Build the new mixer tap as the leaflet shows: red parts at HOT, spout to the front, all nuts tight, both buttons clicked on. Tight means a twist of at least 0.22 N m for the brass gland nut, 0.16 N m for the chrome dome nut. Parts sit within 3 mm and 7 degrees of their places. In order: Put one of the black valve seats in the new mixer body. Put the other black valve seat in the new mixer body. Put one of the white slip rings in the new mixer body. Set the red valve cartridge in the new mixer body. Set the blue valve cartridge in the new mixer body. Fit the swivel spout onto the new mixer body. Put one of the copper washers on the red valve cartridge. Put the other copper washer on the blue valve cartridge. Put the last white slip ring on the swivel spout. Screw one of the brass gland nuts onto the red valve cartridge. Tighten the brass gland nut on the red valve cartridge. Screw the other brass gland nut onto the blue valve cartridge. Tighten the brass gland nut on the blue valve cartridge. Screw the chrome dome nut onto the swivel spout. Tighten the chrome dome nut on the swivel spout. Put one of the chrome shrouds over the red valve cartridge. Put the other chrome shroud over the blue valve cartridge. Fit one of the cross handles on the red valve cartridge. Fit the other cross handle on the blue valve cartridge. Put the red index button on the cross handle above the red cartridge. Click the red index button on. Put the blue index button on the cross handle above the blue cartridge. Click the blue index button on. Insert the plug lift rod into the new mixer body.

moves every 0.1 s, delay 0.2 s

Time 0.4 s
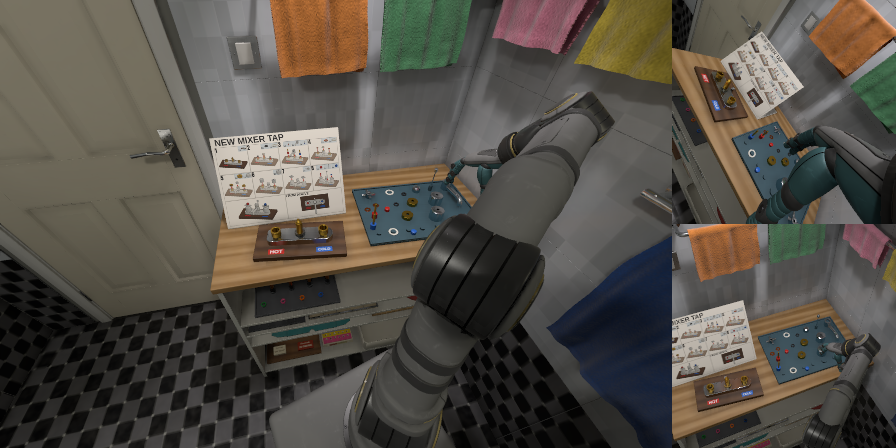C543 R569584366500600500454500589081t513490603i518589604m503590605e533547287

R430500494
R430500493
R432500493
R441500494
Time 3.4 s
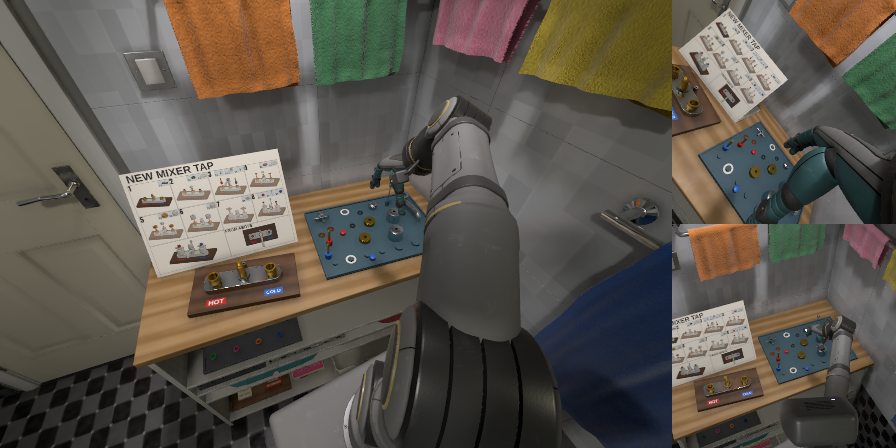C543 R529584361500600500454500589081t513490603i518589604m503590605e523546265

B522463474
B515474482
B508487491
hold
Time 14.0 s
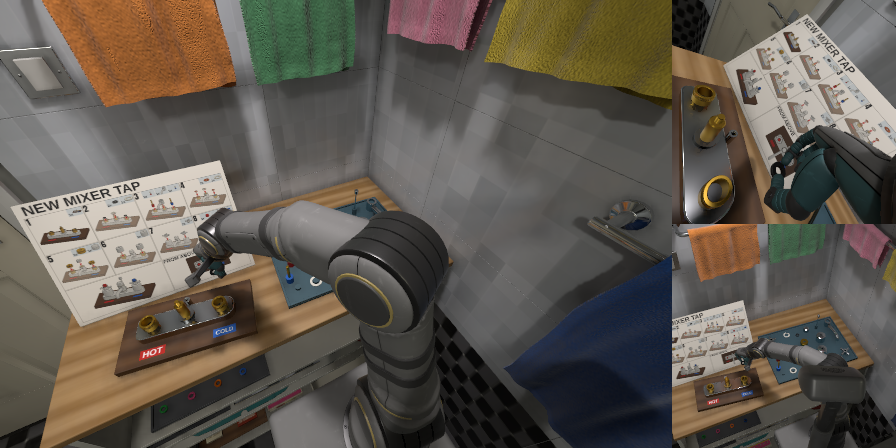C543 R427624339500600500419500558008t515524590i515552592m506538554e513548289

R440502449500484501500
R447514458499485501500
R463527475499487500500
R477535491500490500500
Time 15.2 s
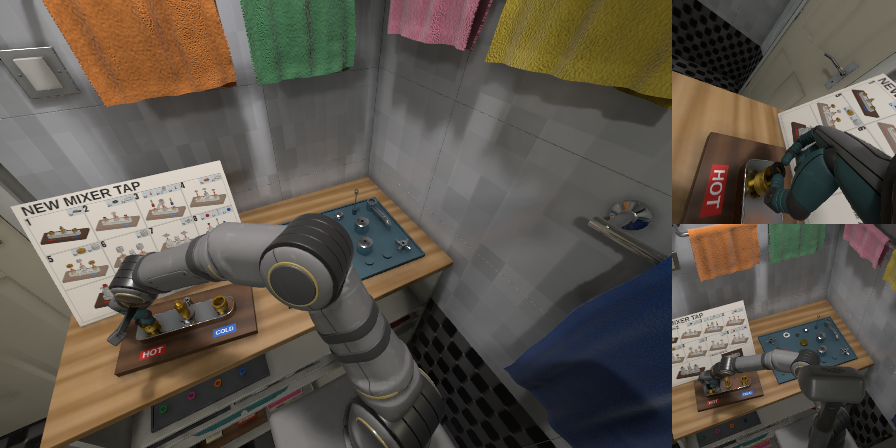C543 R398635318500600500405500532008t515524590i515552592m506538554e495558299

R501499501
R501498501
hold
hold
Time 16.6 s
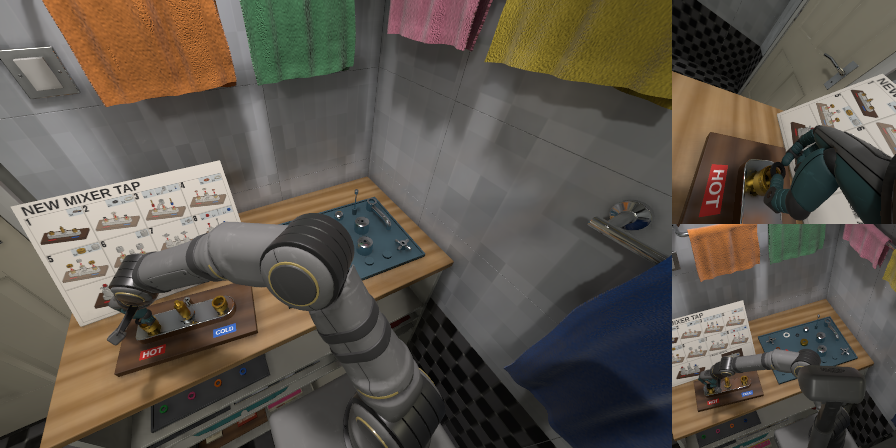C543 R398634318500600500405500532008t515524591i515552591m506538554e495558299

R502509504
R501507502
R501505501
hold
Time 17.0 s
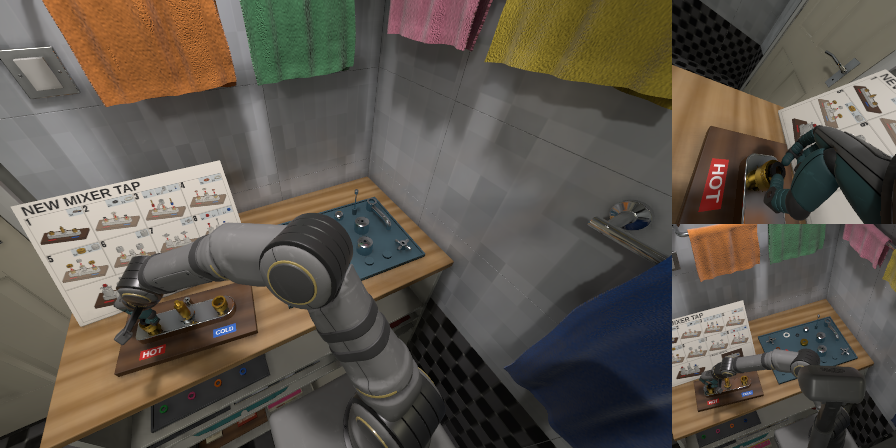C543 R399637320500600501405500532008t515524591i515552591m506538554e495558299

hold
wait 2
Rt500501499i501498499
R500498501t499500500i500499500
Rt500499500i500501500
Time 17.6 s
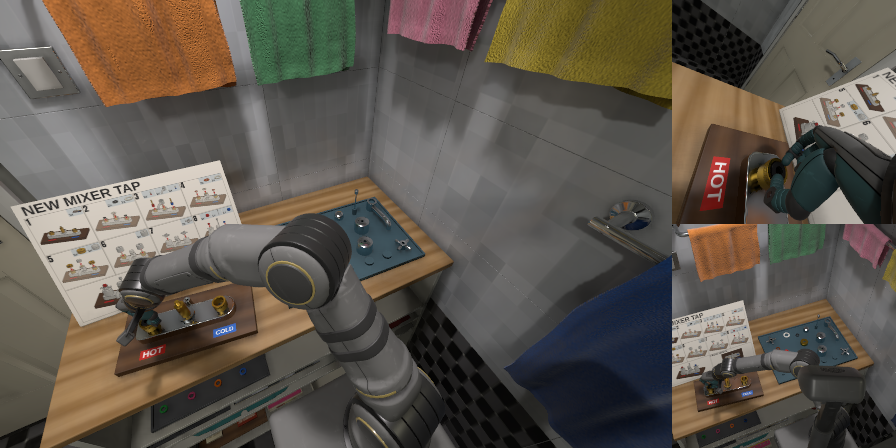C543 R399638319500600500405500532008t515524591i515552591m506538554e495558299

R501494501t500498500i500502500
R501480500499503500500t500497500i499504500
R504465503500508501500t499494501i499508500m500499504
R516457515500514501500t499496500m500500505
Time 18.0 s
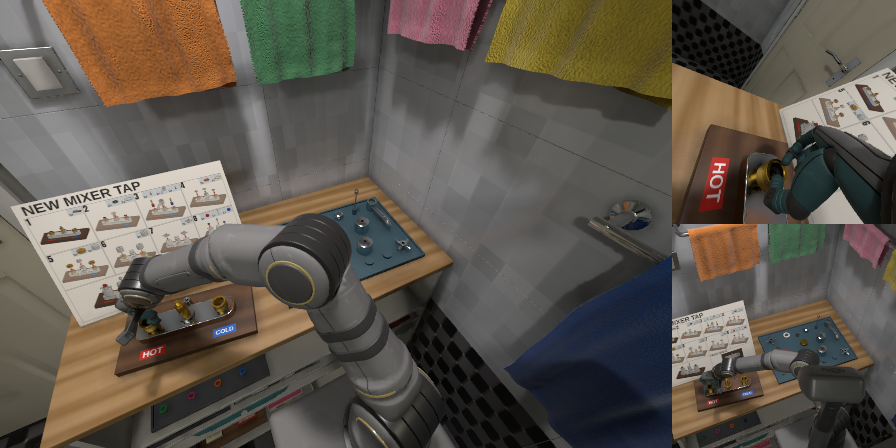C543 R399637320500600500405500532010t515523591i515553591m506538554e495558299

R533460530500518500500m500500505
R549476546500521500500m500500505
R559492555500522500500
R563504559500522500500
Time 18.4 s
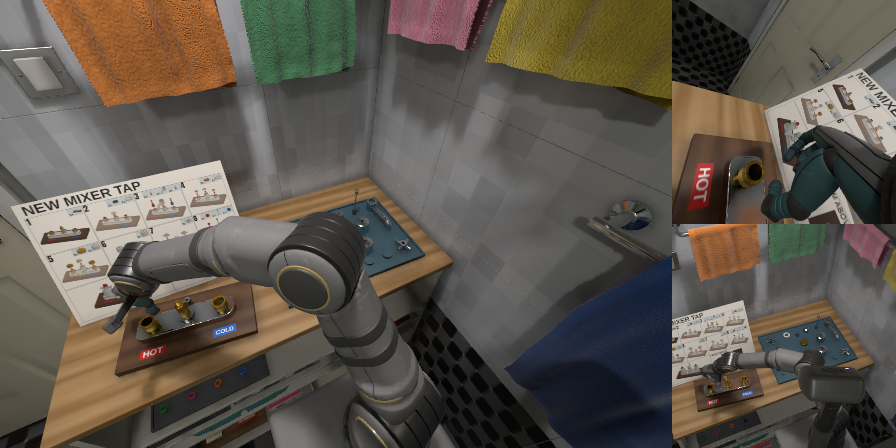C543 R404625325500600500411499546018t514518591i514560591m506537559e502553295

R565510560500522500500
R565512561500523500500
R565513560500523499500
R565513560500523499500
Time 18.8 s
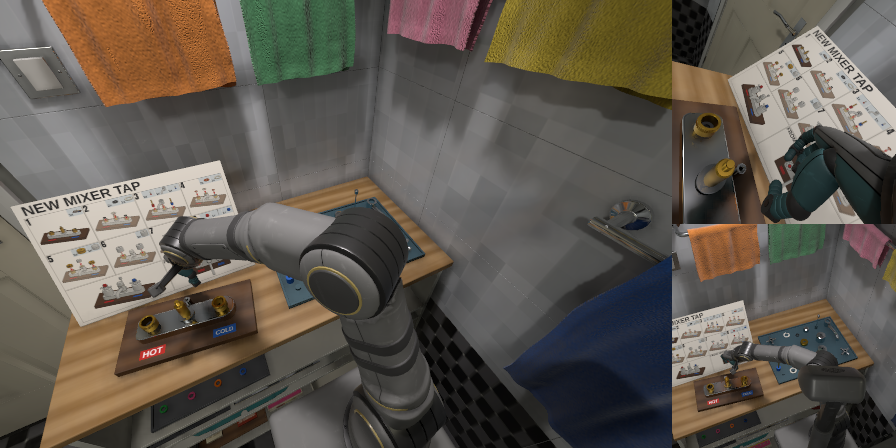C543 R421625341499600500423499563018t514518591i514560591m506537562e508550292

R565512560500522499500
R565512560500522500500
R565512560500522500500
R565512560500523500500e507506520
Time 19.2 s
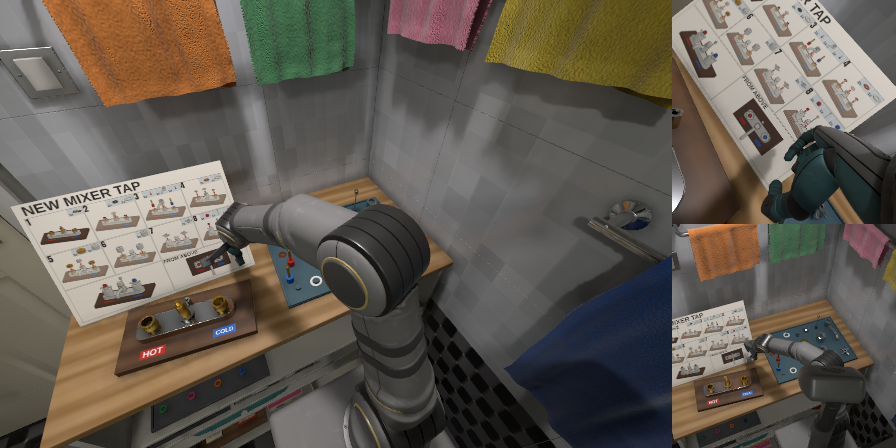C543 R444630363500600500444500583018t514518591i514560591m506537562e513550294

R565512560500523500500
R565512561500523500500
R565513560500522500500
R563514558500521499500
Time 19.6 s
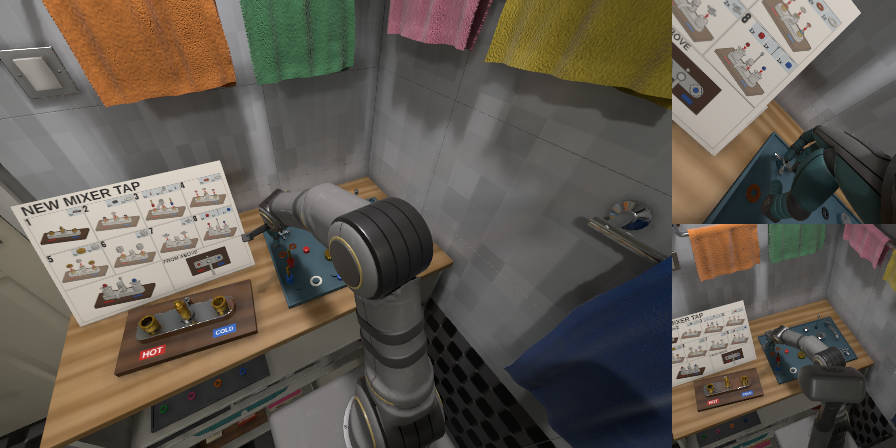C543 R464634382499600500466500594018t514518591i514560591m506537562e515552301

R559515554501520499500
R549516547501517500500
R539517538501513500500
R526517527
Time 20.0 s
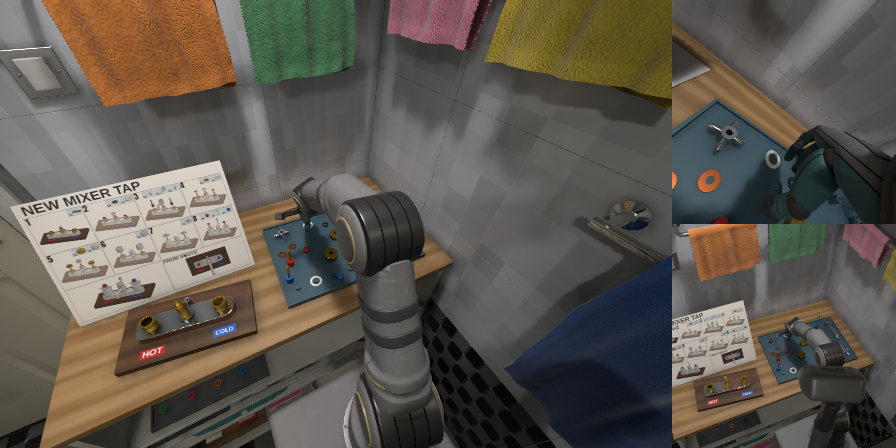C543 R482638398500600499486501599018t514518591i514560591m506537562e515556308

R515515518
R507510510
R503506504
hold
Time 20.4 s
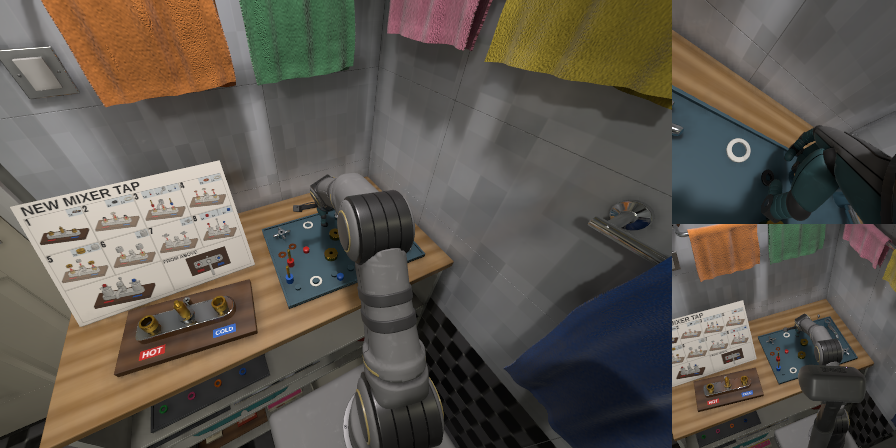C543 R492644409500600500497500600018t514518591i514560591m506537562e516561317

hold
hold
hold
hold
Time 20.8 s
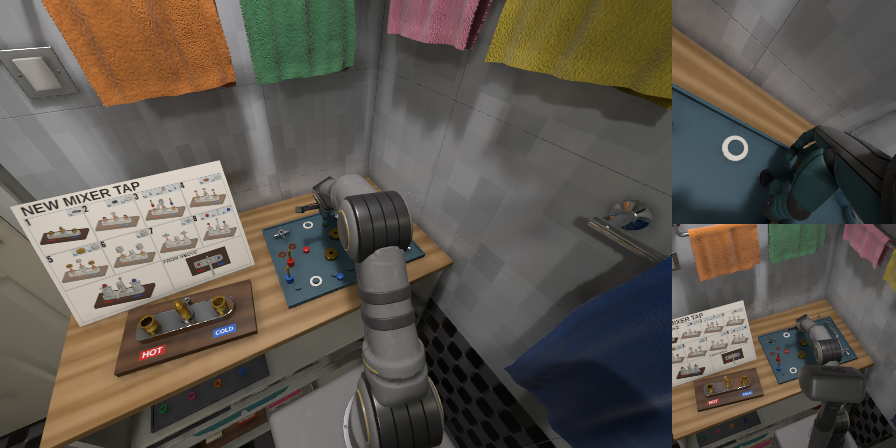C543 R493645410500600500497500600018t514518591i514560591m506537562e516562317

hold
R499500500
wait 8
R501505501
R501512501
R501517501
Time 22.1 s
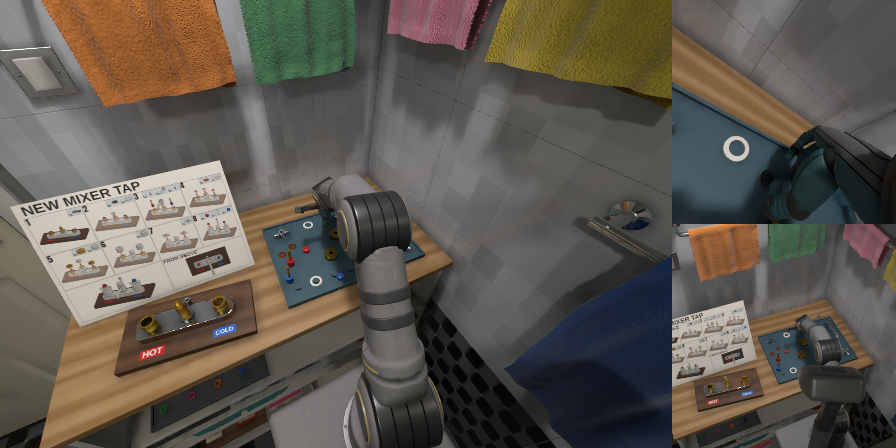C543 R492645410500600500497500600018t514518591i514560591m506537562e515562317

R501518501
R501515500
R501512500
hold
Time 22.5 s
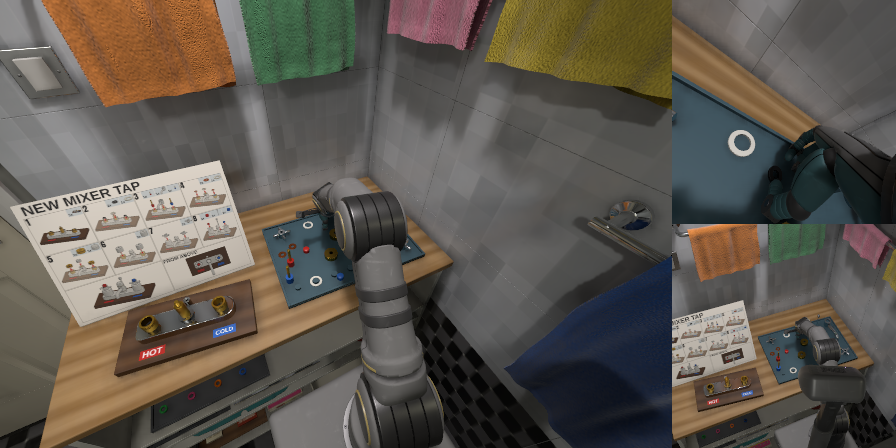C543 R493651410500600500497500600018t514518591i514560591m506537562e514564319

hold
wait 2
Rt500505500i500495500
R500501500
hold
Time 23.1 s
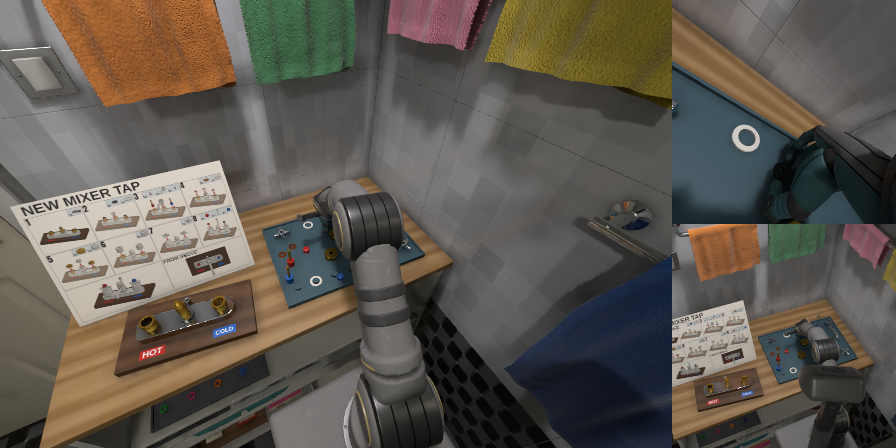C543 R493652410500600500497500600018t514518591i514560591m506537562e514564319

Ri501495501
Rt501502500
Ri501495500
R500501500i500499500
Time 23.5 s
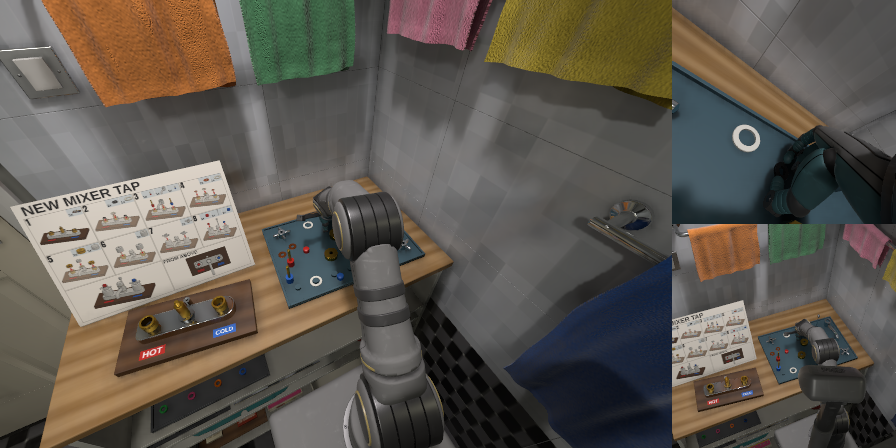C543 R493652410500600500497499600010t514523591i515554591m506537562e514564319

Rt500501499i500498499
Rt500502498i500497498m500500497
hold
Rt500503499i501496499
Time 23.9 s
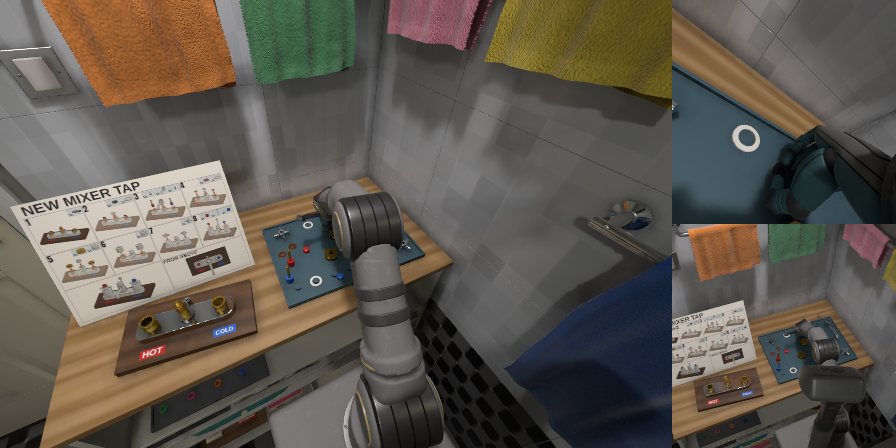C543 R493652410500600500497499600008t515524591i515552591m506537562e514564319

Rm500500497
hold
Rm500500497
hold
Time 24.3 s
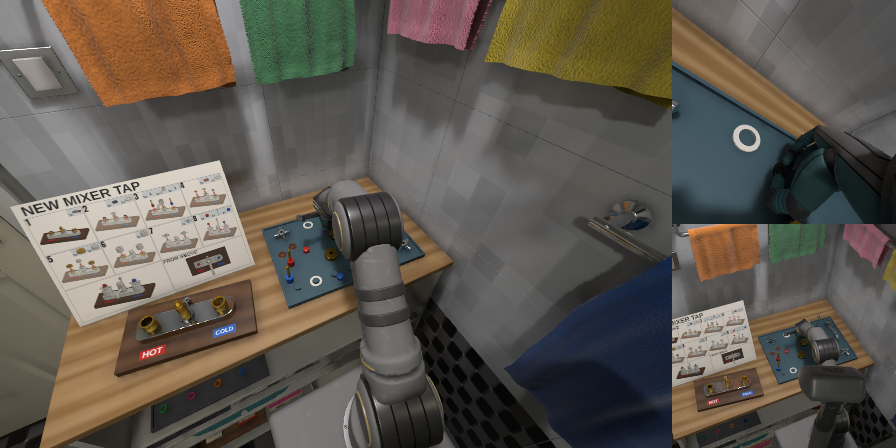C543 R493652410500600500497500600008t515524590i515552591m506537558e514564319

Rm500500498
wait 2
R500498500
R500493500
R500478500500497500500
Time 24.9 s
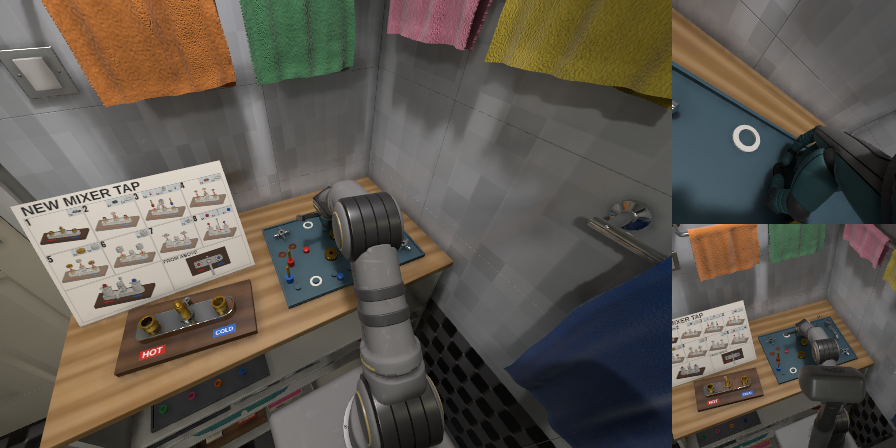C543 R493652410500600500497500600008t515524590i515552592m506537555e514564319

R498463498500493500500
R489452485500487500500
R478451468500482500500
R465461450500478500500
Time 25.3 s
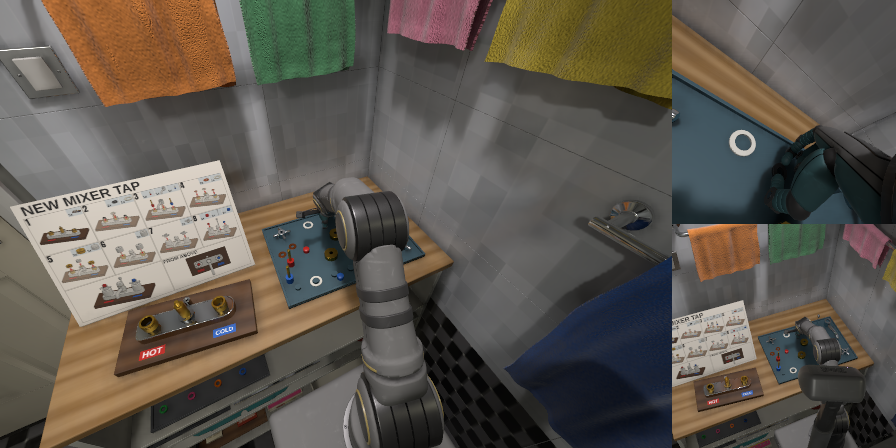C543 R492645410500600500493500600008t515524590i515552592m506537555e517561316

R457474438500477500500
R451487431499477500500
R450493428499477500500
R449496427499477500500
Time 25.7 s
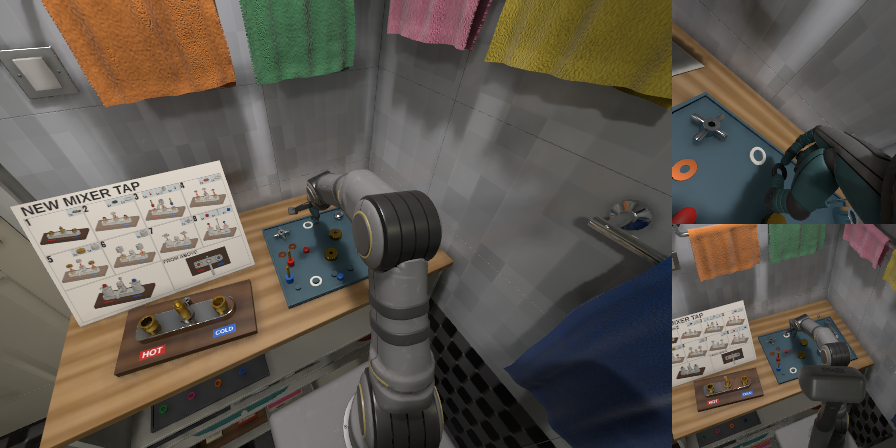C543 R484634397499600501474499597008t515524590i515552592m506537555e520554307

R449496427499477500500
R449496427499477500500
R449496428499476500500
R449496428499476500500
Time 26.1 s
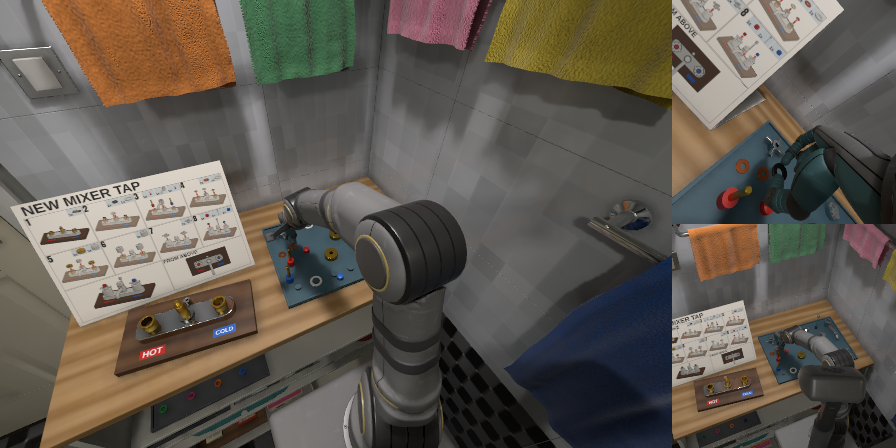C543 R466631371500600501448499585008t515524590i515552592m506537555e520548291

R449497428499476500500
R450497431500478500500
R453499436500479500500
R458504448499483500500
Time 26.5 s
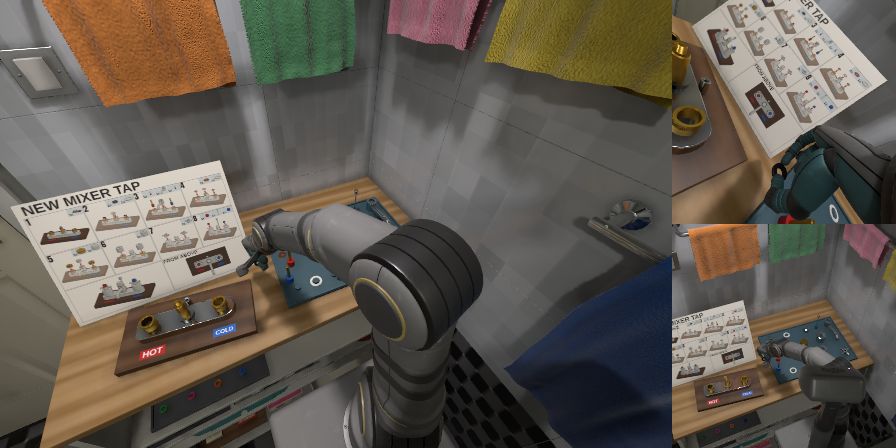C543 R450630348500600500427500569008t515524590i515552592m506537555e519546282

R464509462499487500500
R474512482
R484513496
R492509503
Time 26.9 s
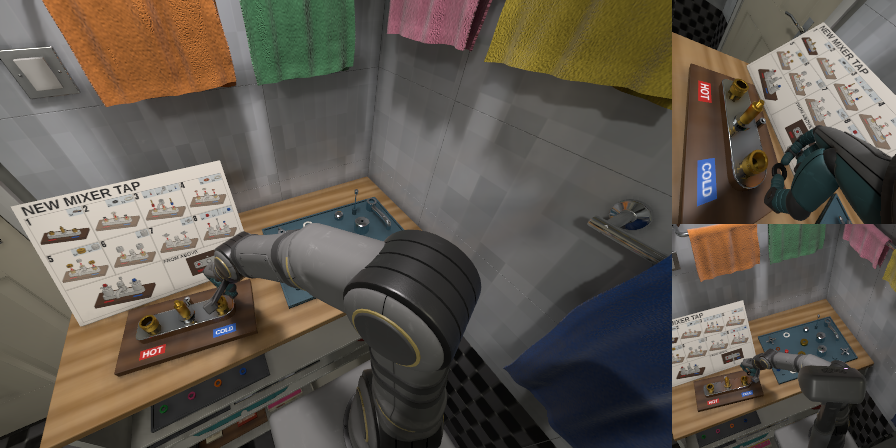C543 R437631331501600500416500554008t515524590i515552592m506537555e517547283

R497505504
hold
hold
hold
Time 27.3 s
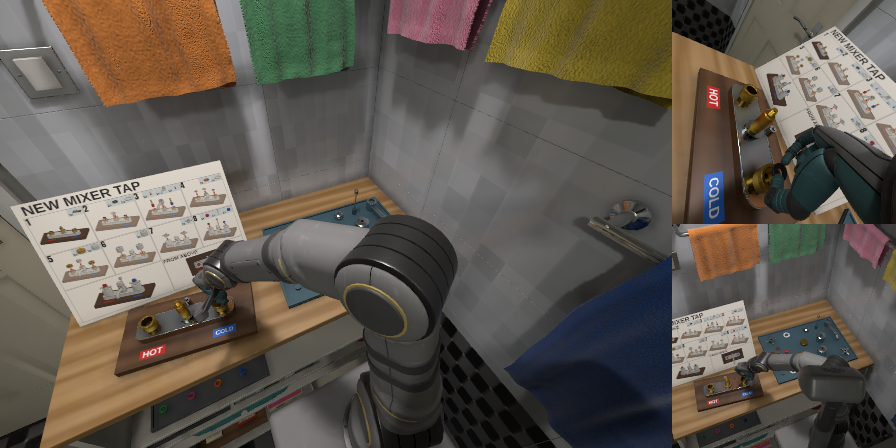C543 R434634331500600500415500553008t515524590i515552592m506537555e516547286

hold
hold
R501500501
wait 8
R501504500
R501508500500499500500
R500510500
R500509501
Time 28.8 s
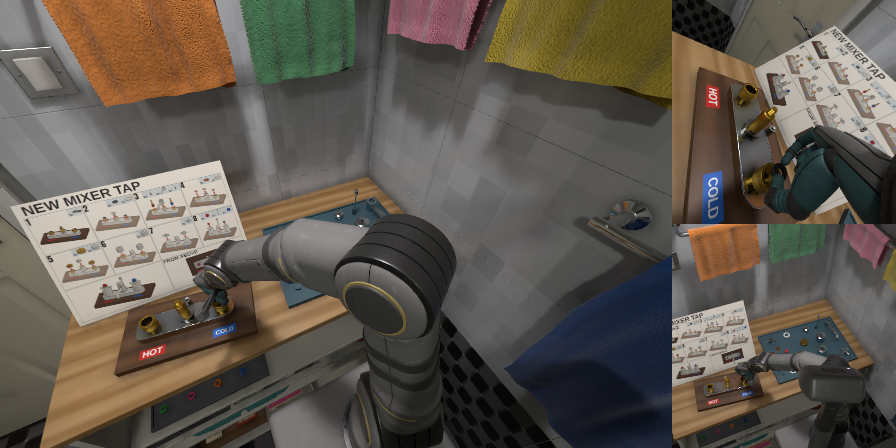C543 R434635331500600500415500553008t515524590i515552592m506537555e516547287

R500506501
R501505501i500495497m500501499
hold
hold
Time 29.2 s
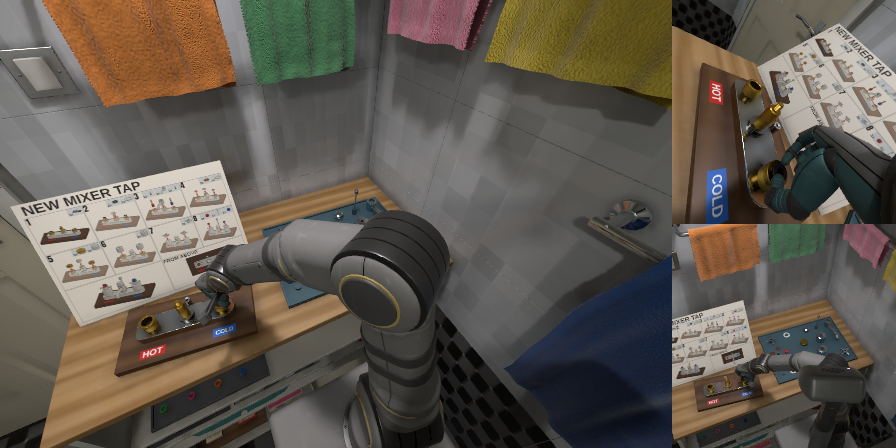C543 R434638331500600500415500552008t515524590i515552592m506537555e515548289

hold
R500500501t500502499i501496498
R500499501t500501500i500499500
R500498501t500499500i500501500
R501495502500501501500t500498500i500502500
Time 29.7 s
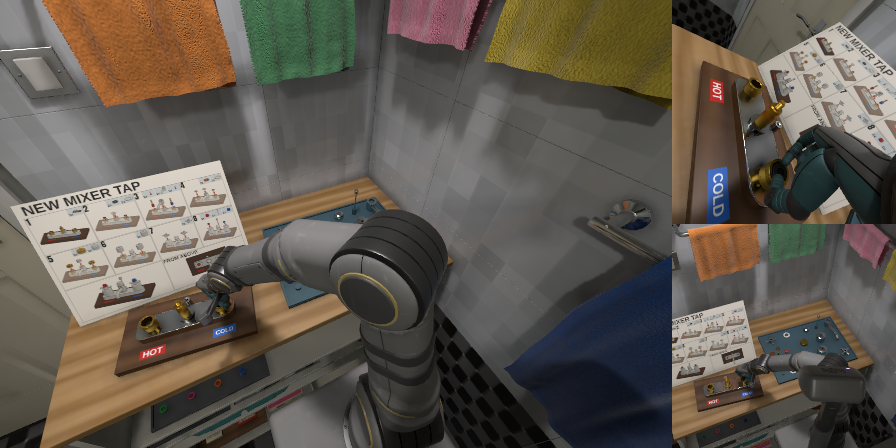C543 R434638332500600500415500552008t515524591i515552591m506538554e515548289

R504487507500507501500t500497500i500503500
R509480515500515500500t499494500i499508500m500499503
R519482534500526500500t498489501i498512500m500500505
R529490553500534500500t498491500i498511500m500500505
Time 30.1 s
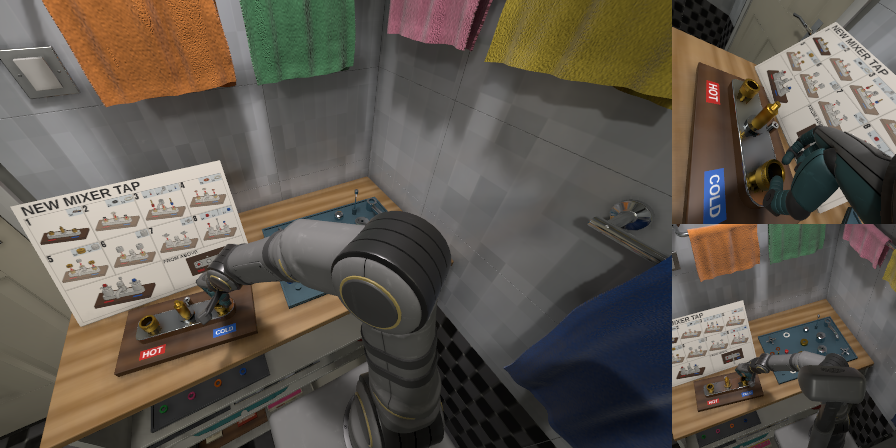C543 R435635333500600500418500557013t515521591i515556591m506538555e516547287

R537499567500540500500i499507500m500500505
R540504573500543500500t500498499
R541507574500544500500
R541508575500545500500m499499501
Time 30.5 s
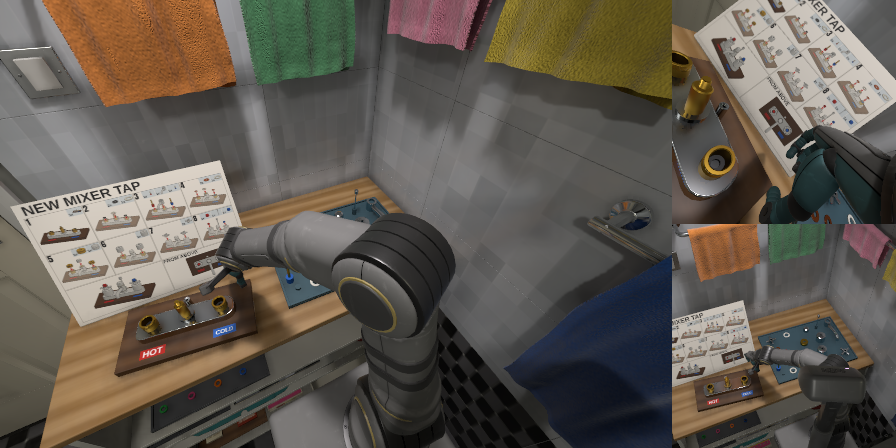C543 R443633348500600500442500581027t513512591i513566591m506537560e516547287

R542509576501544500500e487516538
R542509575501544499500m500500501
R542509575501544499500
R541509574501544499500
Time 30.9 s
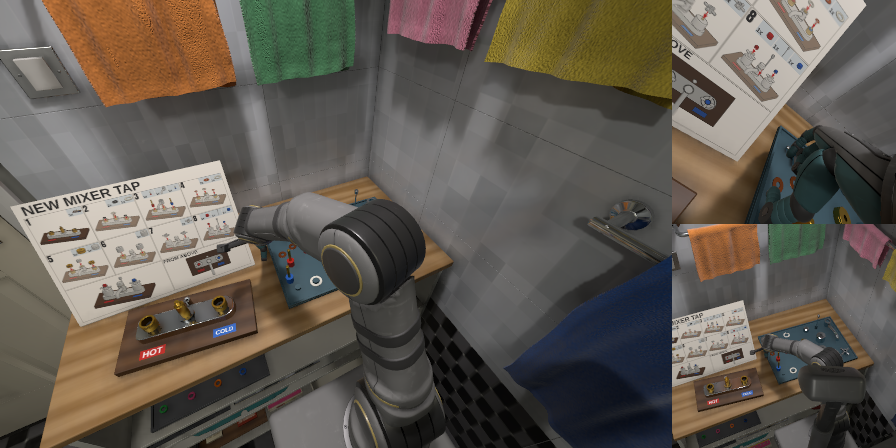C543 R456636372500600499487501599027t513512590i513567591m505536562e512551297

R540510571501542500500
R538512565501539500500
R534514553500531500500
R529517540500523500500
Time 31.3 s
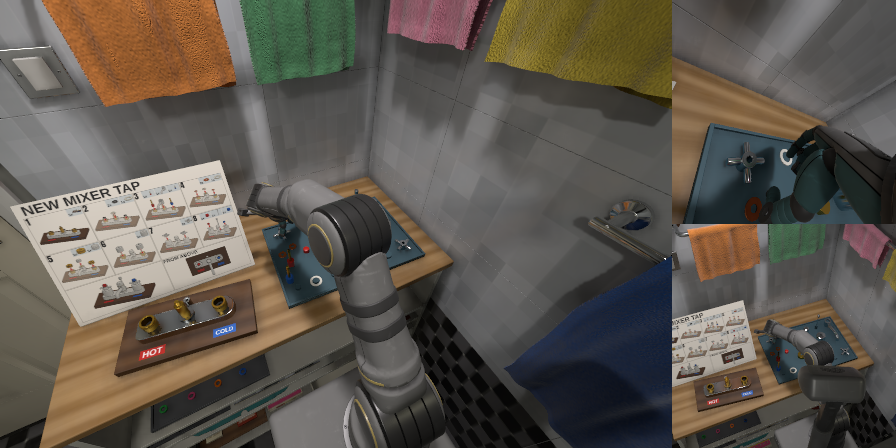C543 R470639398500600500539500592028t513512590i513567591m505537563e505562314

R522517525500513500500
R516515514
R509510506
hold
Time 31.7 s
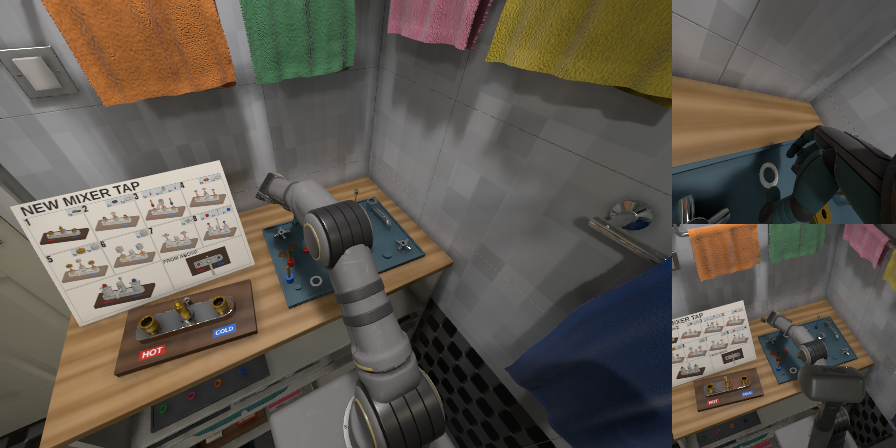C543 R478644408500600500557500582028t513512590i513567591m505537563e503571322

hold
hold
hold
R502509501
R503517501
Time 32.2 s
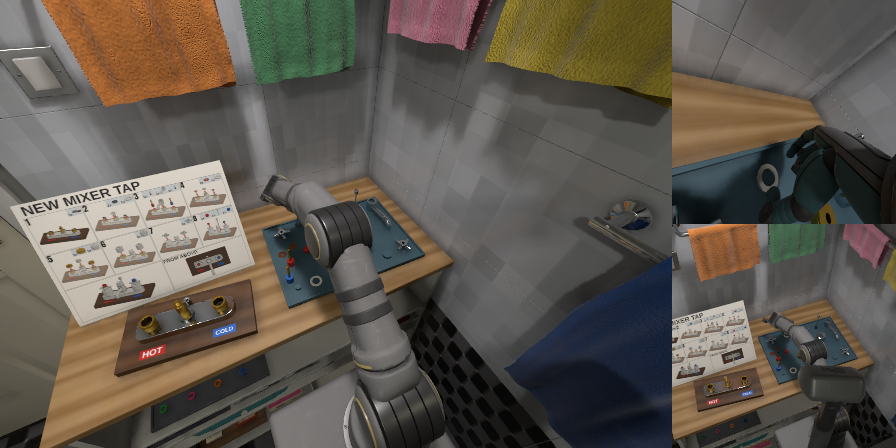C543 R479645409500600500557500582028t513512590i513567591m505537563e503571322

R503522501500501500500
R502519501
R500512500
R500506500500500500500
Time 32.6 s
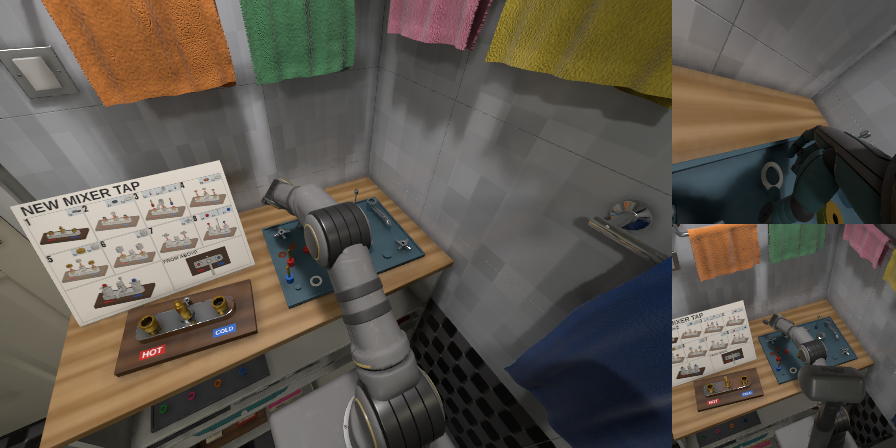C543 R479650409500600500557500582028t513512590i513567591m505537563e503573324

hold
hold
Rt500504500i500495500
R499501499
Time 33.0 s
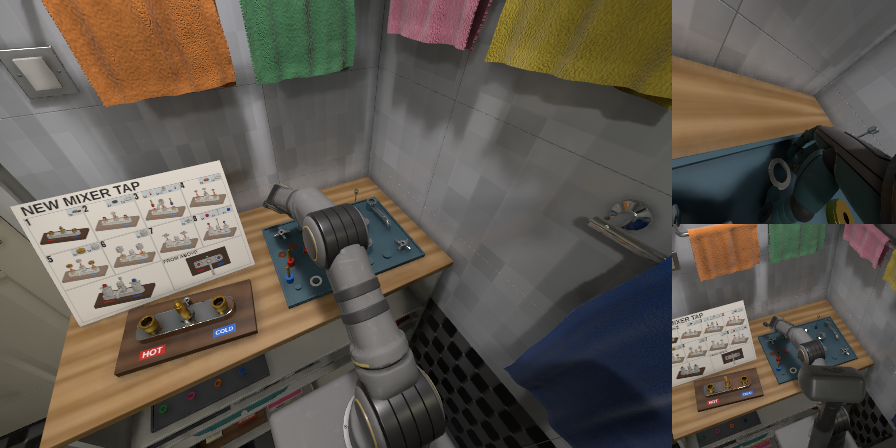C543 R479652410500600500558500582028t513512590i513567591m505537563e502574324

hold
Rt501503500i501495500
hold
Ri500496500
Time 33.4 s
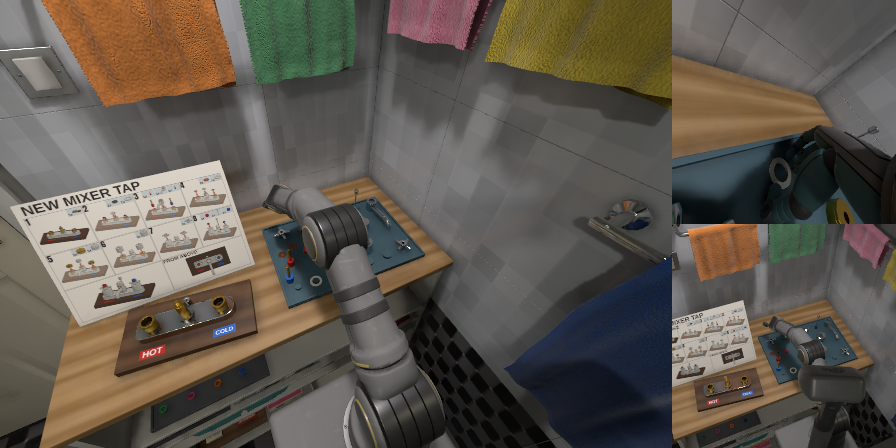C543 R479652409500600500558500582021t513516590i514562591m505537563e502574324

Rt500502500i500496501
Rt500503500i500496501
Rt499500500i500499500
R500501500t500503499i500498499m500500498
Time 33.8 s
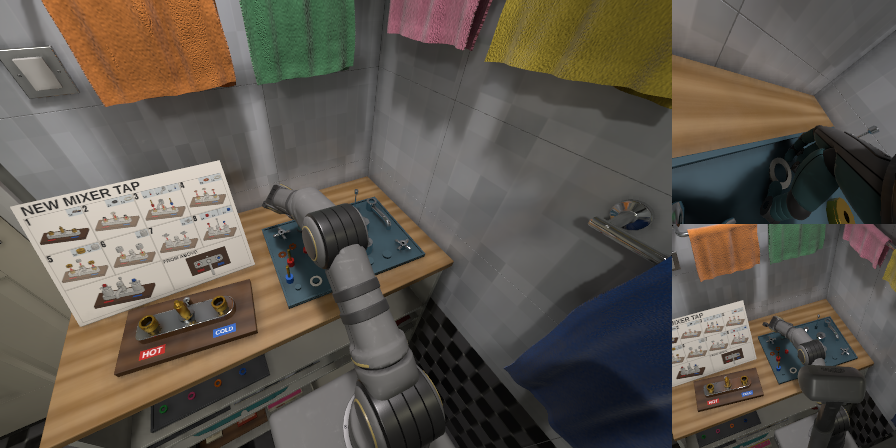C543 R479652409500600500558500582018t514517590i514558591m505537563e502574324

R500499500m500500497
R500497500t501504499i501496499
R500493499500499500500m500500497
R497482495500494500500
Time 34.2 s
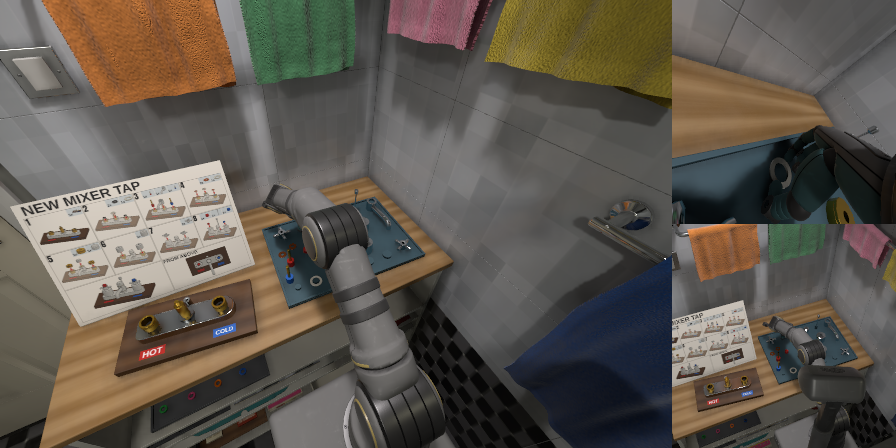C543 R479652409500600500558500582017t514519590i514558591m505537560e502574324

R491471487500487500500t500503499m500500497
R478465469500476500500
R466467451500468500500
R457472436500462500500m500500498
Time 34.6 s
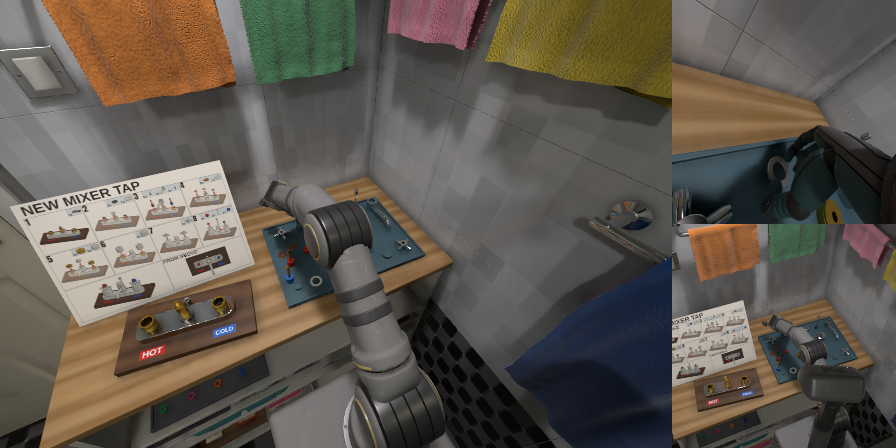C543 R476645406500600500548500588016t514519591i515558592m506537557e504568319

R452475430500460500500
R451477428499459500500
R451478428499459500500
R451478429499460500500
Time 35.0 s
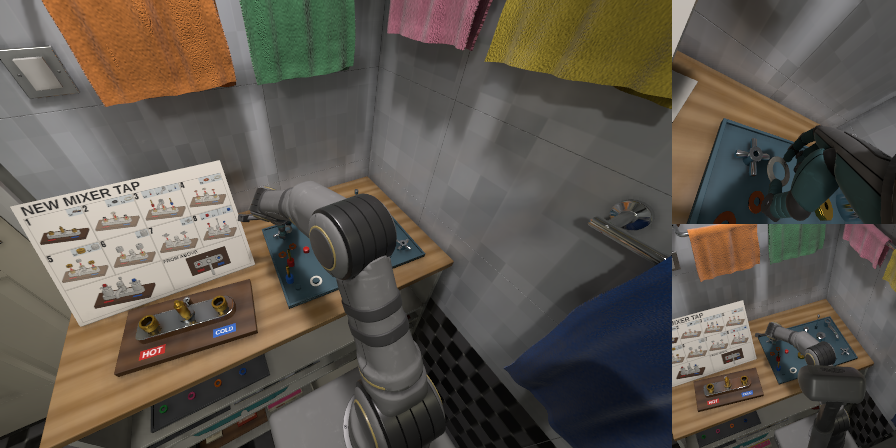C543 R462636385500600501507499600016t514519591i515559592m506537555e509555304

R451478429500460500500
R450478429500459500500
R451478429499459500500
R450478429499459500500
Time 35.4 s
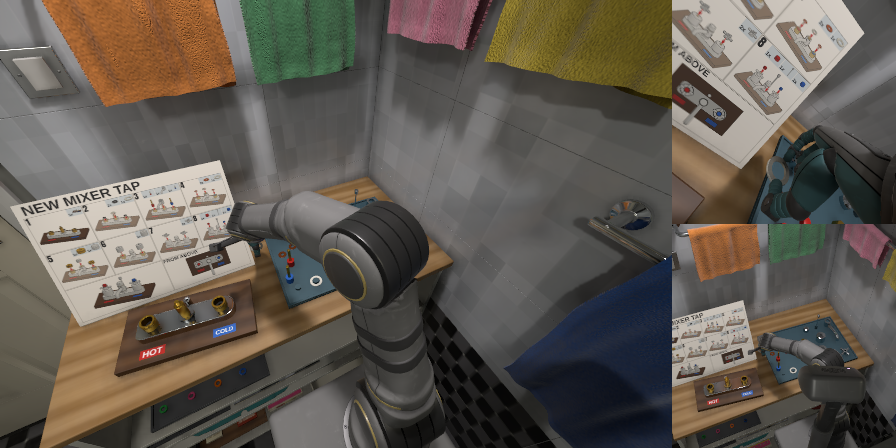C543 R449630365500600501469499595016t514519591i515559592m506537555e512550295

R451478429499459500500
R451479432499460501500
R453482436499463501500
R456489448499469501500
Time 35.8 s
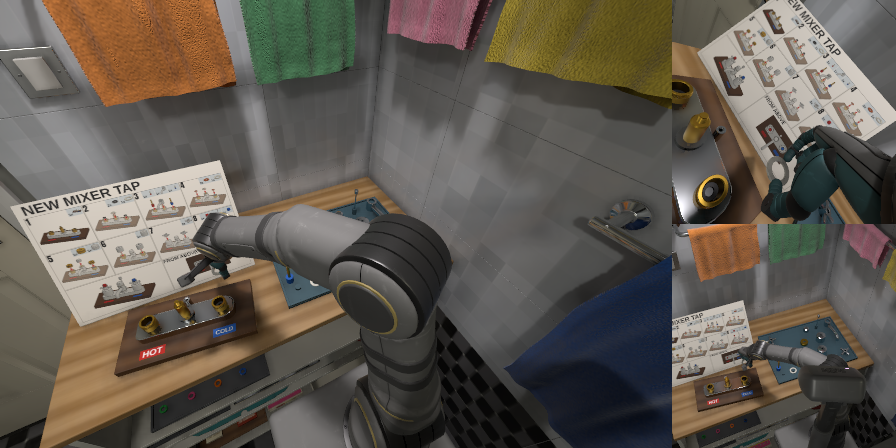C543 R433623342501600501430500572016t514519591i515559592m506537555e515547287

R461496461499477501500
R472504480499486501500
R483509494
R492508502t500501500i500496499
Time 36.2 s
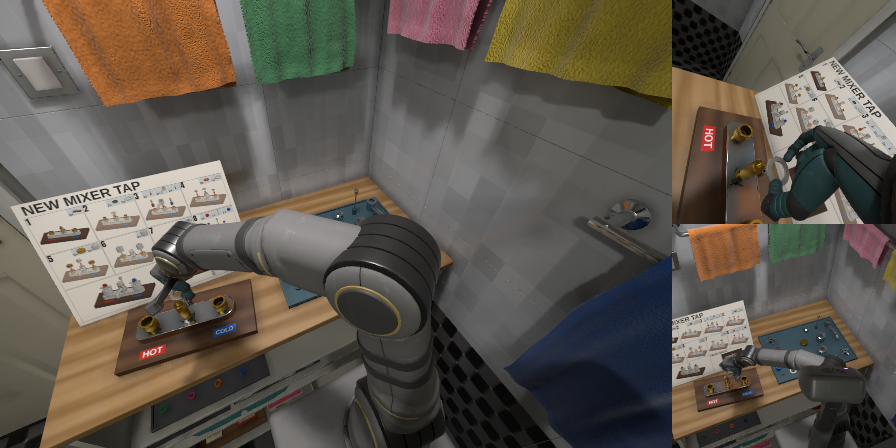C543 R419620324500600500410500544016t514519591i515559592m506537555e513548288

Rm500500501
hold
R501500501m500500502
hold
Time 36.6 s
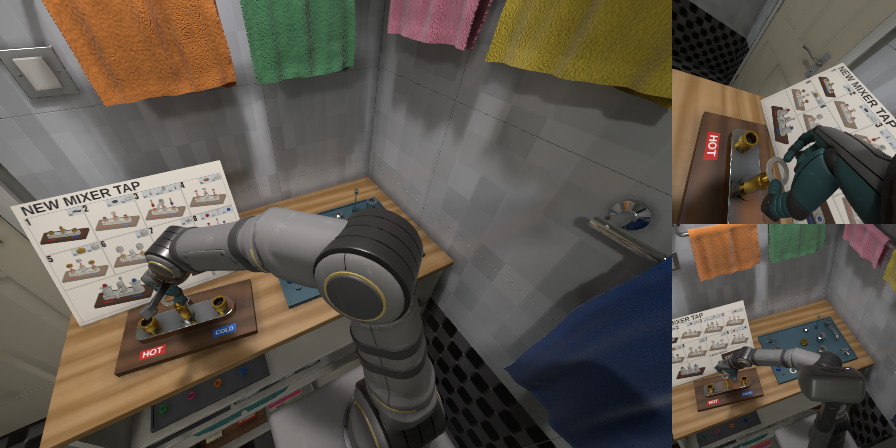C543 R416623325500600500409500542016t514519591i514558592m506537556e511549291

hold
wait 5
R500507501503500498500
R500514502506500497500
R500520502506500497500
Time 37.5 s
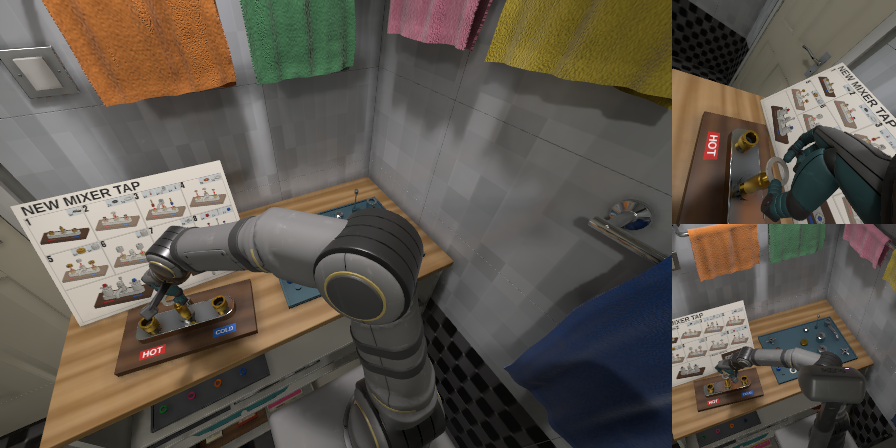C543 R417623325500600500409500542016t514519591i514558592m506537557e511549291

R501520502
R501517501
R501512501
hold
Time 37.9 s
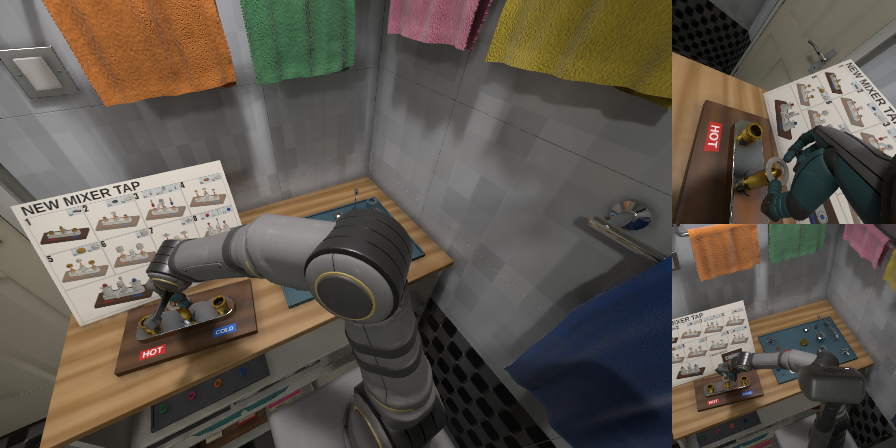C543 R417628325502600506409500542016t514519591i514558592m506537557e509550291

R501502501
hold
R502500502
hold
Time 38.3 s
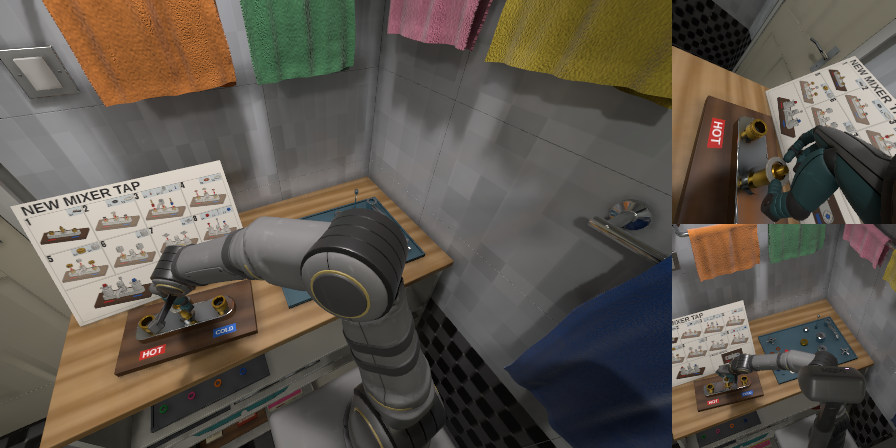C543 R417631325502600506409500542016t514519591i514558592m506537557e508550292

hold
R501501501497500501500
R501501502494500502500e504502510
R501502502491500504500
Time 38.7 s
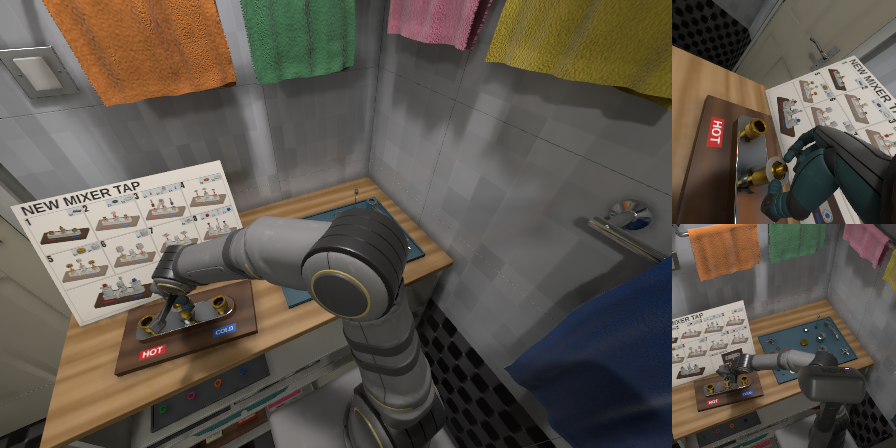C543 R417631326502600505409500542016t514519591i514558592m506537557e508550292

R501502502491500504500
R501502501493500504500
Rt499502499
R501501500m500500499
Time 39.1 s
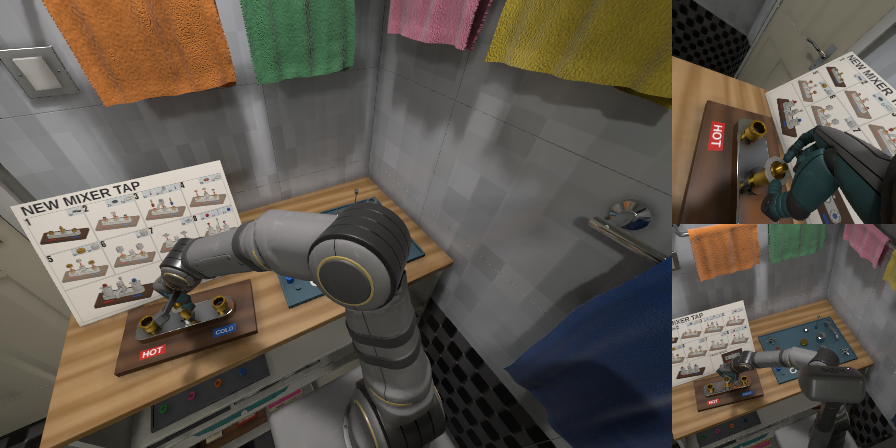C543 R417631326498600496409500542016t514519591i514558592m506537557e510551296

R500502500
hold
Ri501496498
R501500500
